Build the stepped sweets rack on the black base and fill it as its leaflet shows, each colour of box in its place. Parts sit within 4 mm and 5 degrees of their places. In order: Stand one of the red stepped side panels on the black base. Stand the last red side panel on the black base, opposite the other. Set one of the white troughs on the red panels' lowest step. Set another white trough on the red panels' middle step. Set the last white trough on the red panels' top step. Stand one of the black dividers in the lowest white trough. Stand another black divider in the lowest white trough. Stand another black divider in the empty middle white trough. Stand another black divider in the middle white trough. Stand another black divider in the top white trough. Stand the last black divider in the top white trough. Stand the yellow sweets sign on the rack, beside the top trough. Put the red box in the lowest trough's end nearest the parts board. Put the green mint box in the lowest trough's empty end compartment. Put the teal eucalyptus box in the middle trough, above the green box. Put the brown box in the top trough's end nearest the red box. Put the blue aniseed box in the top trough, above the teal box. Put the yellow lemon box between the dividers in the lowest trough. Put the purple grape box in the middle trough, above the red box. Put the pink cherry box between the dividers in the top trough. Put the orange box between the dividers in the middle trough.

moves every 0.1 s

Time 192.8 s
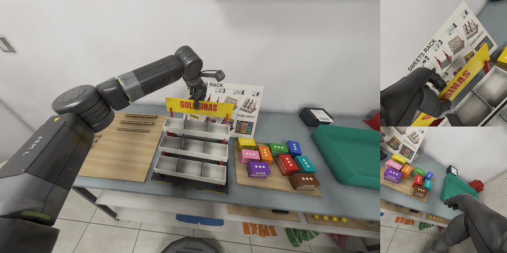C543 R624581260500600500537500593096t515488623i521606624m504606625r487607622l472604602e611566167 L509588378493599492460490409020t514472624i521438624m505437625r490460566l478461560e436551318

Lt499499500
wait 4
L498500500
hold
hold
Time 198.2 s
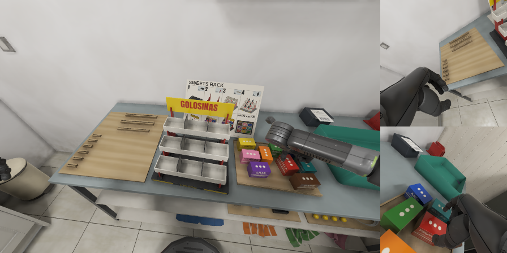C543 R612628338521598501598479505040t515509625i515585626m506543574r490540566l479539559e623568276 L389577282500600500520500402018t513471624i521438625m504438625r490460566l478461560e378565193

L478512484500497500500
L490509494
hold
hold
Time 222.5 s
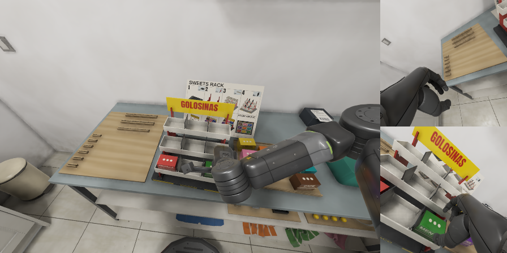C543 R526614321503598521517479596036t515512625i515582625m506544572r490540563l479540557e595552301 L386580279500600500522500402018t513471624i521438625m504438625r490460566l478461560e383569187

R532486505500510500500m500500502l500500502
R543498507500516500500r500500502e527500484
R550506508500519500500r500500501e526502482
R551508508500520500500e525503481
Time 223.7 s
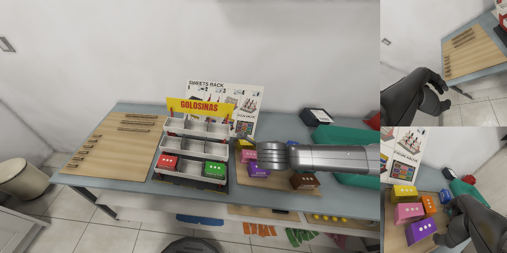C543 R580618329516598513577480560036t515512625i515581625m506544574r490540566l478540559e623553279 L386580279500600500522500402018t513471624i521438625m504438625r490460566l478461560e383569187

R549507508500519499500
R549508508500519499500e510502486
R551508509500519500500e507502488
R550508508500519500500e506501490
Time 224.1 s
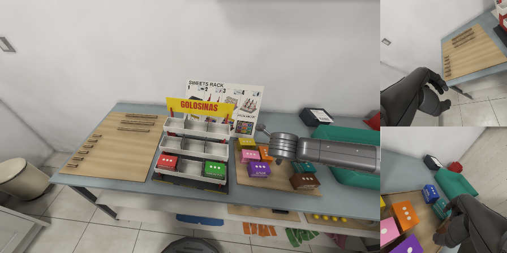C543 R600621332519598508590479538036t515512625i515581625m506544574r490540566l478540559e627555273 L386580279500600500522500402018t513471624i521438625m504438625r490460566l478461560e383569187

R550507508500520500500
R550508508500520499500
R550507509500520499500
R548508508500518500500
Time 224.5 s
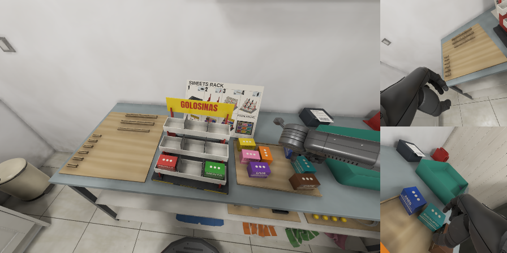C543 R620624335521598502597479513036t515512625i515581625m506544574r490540566l478540559e628556271 L386581279500600500522500402018t513471624i521438625m504438625r490460566l478461560e383569187

R538511506500514500500e499503502
R526514504500509500500
R512510503500504499500
R504504502
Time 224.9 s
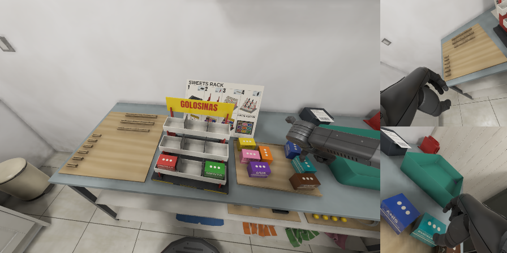C543 R631629336521598499598479498036t515512625i515581625m506544574r490540566l478540559e628558271 L386580279500600500522500402018t513471624i521438625m504438625r490460566l478461560e383569187

hold
hold
hold
hold
R499500501
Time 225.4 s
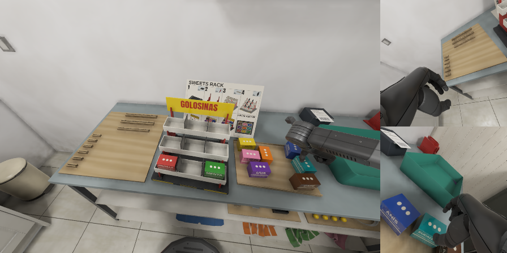C543 R631629336521598499598479498036t515512625i515581625m506544574r490540566l478540559e627558272 L386580279500600500522500402018t513471624i521438625m504438625r490460566l478461560e383569187

R499501501
hold
hold
hold
R499508500500501501500t500497500i500503500
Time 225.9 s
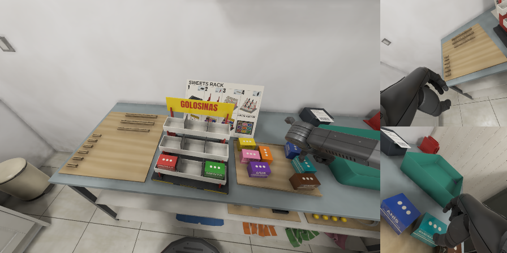C543 R631629336521598499598479498036t515512625i515581625m506544574r490540566l478540559e627558272 L386580279500600500522500402018t513471624i521438625m504438625r490460566l478461560e383569187

R498516500
R499522500
R500521501501501500500
R500516501
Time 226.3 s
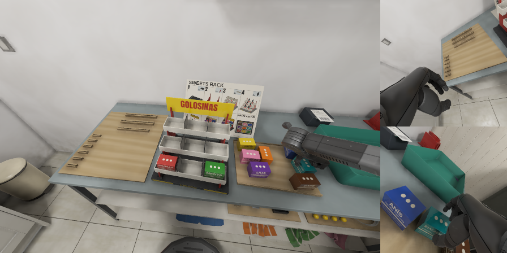C543 R630637336520598499598480497040t515509625i515584625m506544574r490540566l478540559e626561273 L386580279500600500522500402018t513471624i521438625m504438625r490460566l478461560e383569187

R500509501
R501503501
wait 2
Rt500503500i500497500
Rt500505500i500495500
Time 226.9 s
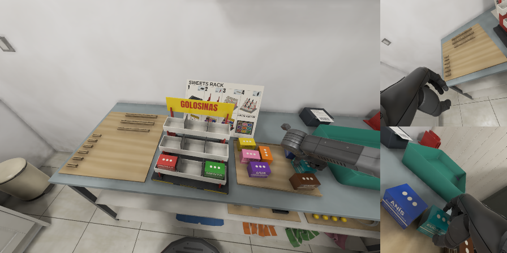C543 R630639336520598500598480497039t515510625i515583625m506544574r490540566l478540559e626562274 L386580279500600500522500402018t513471624i521438625m504438625r490460566l478461560e383569187

Ri500495500
Rt500504500i500495500
R500500501t500503500i500495500
Rt500503500i500495500
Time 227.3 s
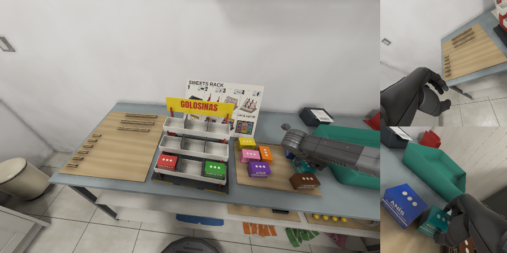C543 R630639336520598500598480497031t515514625i515577625m506544574r490540566l478540559e626562274 L386580279500600500522500402018t513471624i521438625m504438625r490460566l478461560e383569187

Rt500499500i500498500
Rt501508499i501492499m500500499r500500499
Rt502517497i502483497m500500497r500500497l501500498
Rt502524495i503477494
R500499501m500500497r500500497l501500497
R500490501t502524495i503476494m500500497r500500497
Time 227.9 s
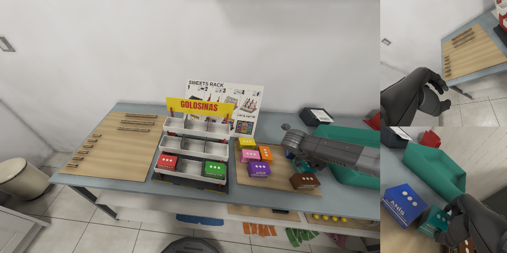C543 R630639336520598500598480497028t515516624i515574625m506544571r490540563l479540557e626562274 L386580279500600500522500402018t513471624i521438625m504438625r490460566l478461560e383569187

R500480501m500500497l500500498
R500474501m500500497r500500497l500500498e504487495
R500475501e503487496
R500484500m500500497r500501497l500501498
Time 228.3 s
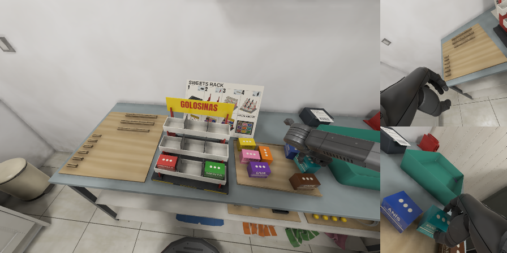C543 R630631336520598500598480497028t515516624i516574625m506544567r490540560l479540554e627559272 L386580279500600500522500402018t513471624i521438625m504438625r490460566l478461560e383569187

hold
Rm500500497r500501498l500501498
hold
hold
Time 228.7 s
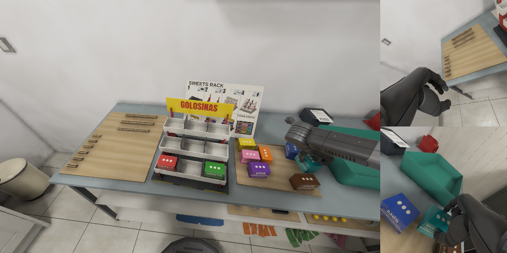C543 R630629336520598500598480497028t515516624i516574625m506544564r490541557l478541552e627558272 L386581279500600500522500402018t513471624i521438625m504438625r490460566l478461560e383569187

R498487501m500501499r500501499l500501499
R493475501500498500500
R478469501500492500500
R463472500499485500500r499501499
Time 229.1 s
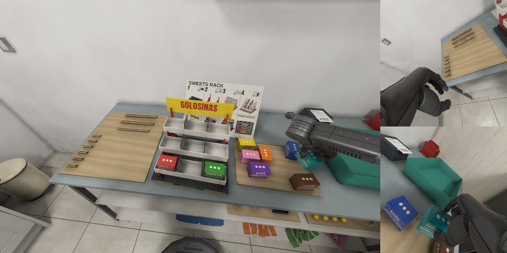C543 R625621336520598501598480503028t515516624i516574625m506545563r490542556l478542551e628556270 L386581279500600500522500402018t513471624i521438625m504438625r490460566l478461560e383569187

R452476500499481500500e499488502
R449480500500480500500e497489505
R447483500500480500500e494491509
R448483500500479500500e492492511
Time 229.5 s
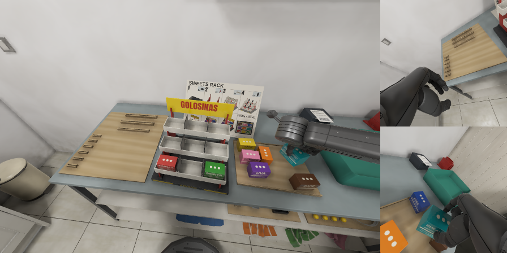C543 R605613336520598507593479530028t515516624i516574625m506545563r490542556l478542551e627552272 L386581279500600500522500402018t513471624i521438625m504438625r490460566l478461560e383570187

R449483500499479501500e491492512
R448484500499479501500e490492514
R448484500500479501500e489491515
R448484500500479500500e488491516
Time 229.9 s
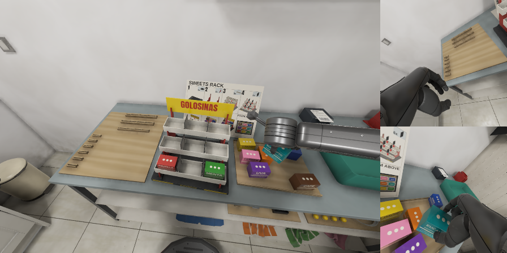C543 R584606335517598512581480555028t515516624i516574625m506545563r490542556l478542551e623548277 L386580279500600500522500402018t513471624i521438625m504438625r490460566l478461560e383569187

R448482501500479501500e484490518
R449482501499479501500t503525494r500501500e483490518
R449484500499479501500e481489518
R449483500500479500500e481487518
